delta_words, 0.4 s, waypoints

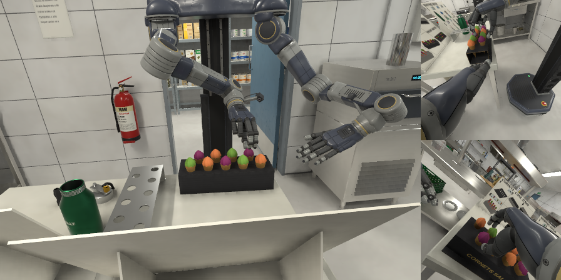R 110 315 669, 4 91 -42, 17 -42 -89, 49, tips 14 15 125, 24 78 125, 6 79 125, -10 40 66, -21 40 59. L 368 377 710, -17 89 43, 95 3 31, 28, tips 55 -104 74, 26 -141 101, 5 -154 102, -17 -145 97, -40 -123 85. Base. Camera 434, -2 40 92, 100 4 0

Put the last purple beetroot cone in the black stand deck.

R left 35 up 56 away 1 tipaway 0 open 6t501496500i500505500m500504500r500500500l500500500 L right 0i500497497m500501500r500500500 B500500500
